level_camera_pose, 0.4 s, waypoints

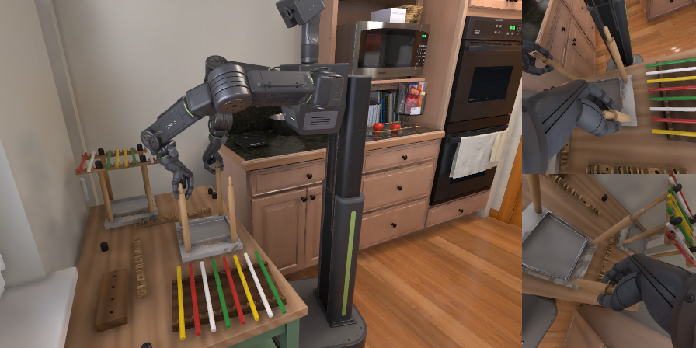R -179 383 1090, 33 92 18, -94 34 -1, 17, tips 13 23 104, 20 54 105, 5 52 105, -8 34 55, -17 33 50. L -258 383 851, -8 93 -37, -62 -34 -71, 17, tips 12 -22 105, 20 -52 106, 5 -52 105, -9 -34 55, -18 -33 50. Base. Camera 614, -1 35 94, 100 2 0
R455596523533592518406534499017t500500500i500500500m500500500r500500500l500500500 L436596463492593463438466429017t500500500i500500500m500500500r500500500l500500500 B500500500

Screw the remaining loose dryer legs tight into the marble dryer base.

R455596522535592515406534509001t502520493i498487496m500492496r500500496l500500497 L436596463487592464431466436000t503475492i499508496m500509495r500500497l502500497
